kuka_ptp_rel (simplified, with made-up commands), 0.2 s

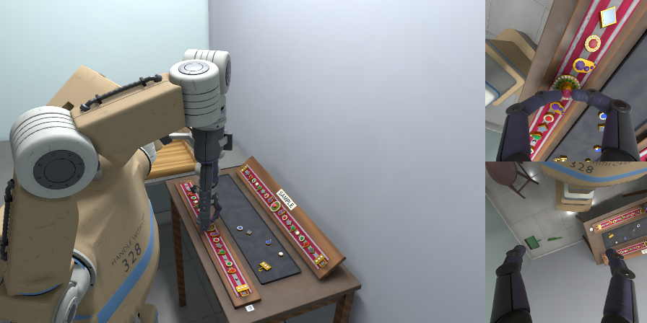R joints 170 1 -146 75 51 99 174, 280 -99 540, 0 0 -100, 0 100 0, 126, tips 0 -74 146, 0 74 147. L joints 99 87 -126 128 -67 -16 2, 203 451 38, 0 0 -100, 57 82 0, 12, tips 0 16 130, 0 -13 131. Torso joints 522. Base. Camera 357 -689 947, -3 87 -49, 100 4 2

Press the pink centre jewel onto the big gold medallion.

L: PTP_REL {A1 -0.91, A2 -0.45, A3 -0.51, A4 -0.46, A5 1.37, A6 -0.60, A7 -0.35}
L: GRIP(0.0)
